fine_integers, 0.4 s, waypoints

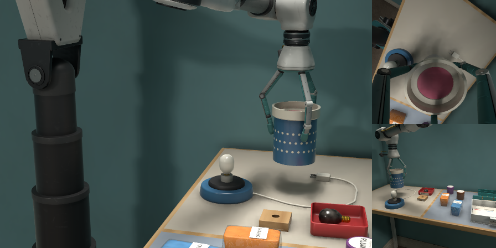R 549 172 146, 1 0 -100, 99 11 1, 93, tips 0 -50 199, 48 28 199, -45 27 200. Base. Camera 823 -1137 505, -37 89 -25, 92 38 -1
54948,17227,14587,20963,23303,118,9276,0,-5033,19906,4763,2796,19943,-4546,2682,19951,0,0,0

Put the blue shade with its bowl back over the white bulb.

48245,12759,19502,20967,23323,59,7821,0,-2981,19641,1932,1092,19542,-1858,1101,19537,0,10,0
